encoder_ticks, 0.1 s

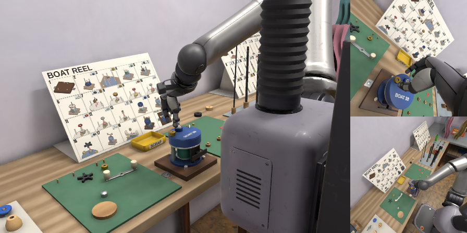R joints 168 32 35 136 -82 -55 95, 400 -94 137, 0 1 -100, 97 -25 0, 15, tips 12 20 104, 13 59 105, 5 37 62, -9 34 55. Torso joints 598. Base. Camera -158 409 429, 69 -64 -35, -69 -72 -5
3964,2411,2450,3594,1113,1425,3132,15,12,20,104,13,59,105,5,37,62,-9,34,55,598,0,0,2048

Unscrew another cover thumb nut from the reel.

3961,2418,2453,3596,1110,1419,3131,15,12,21,104,13,59,105,5,37,63,-9,34,55,597,0,0,2048
